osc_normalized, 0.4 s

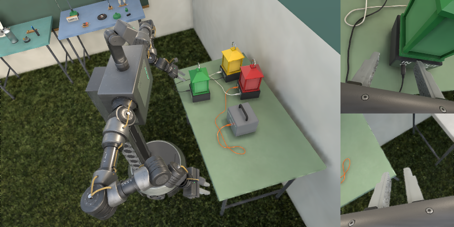R 456 -521 407, 62 2 -79, 0 -100 -2, 23. L 301 415 143, 75 -2 -66, 9 -99 13, 59. Base. Camera 448 -825 1374, -15 58 -80, 99 8 -13

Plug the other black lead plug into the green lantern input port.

[0.000, 0.000, 0.000, 0.000, 0.000, 0.000, 0.58, -0.005, 0.252, 0.326, -0.143, -0.238, -0.139, -0.21, 0.000, 0.000, 0.000]
